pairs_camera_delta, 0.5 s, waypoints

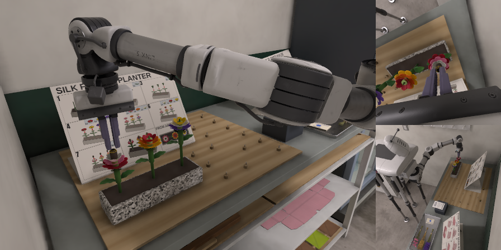R -169 39 542, 4 92 40, -90 21 -39, 7. Base. Camera 443, -4 -92 -40

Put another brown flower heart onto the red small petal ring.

position x=+61 y=-74 z=+49 rotation rx=-0.5 ry=+0.2 rz=-0.2 grip=+18 | base forward=+0 left=+0 turn_left=+0.0
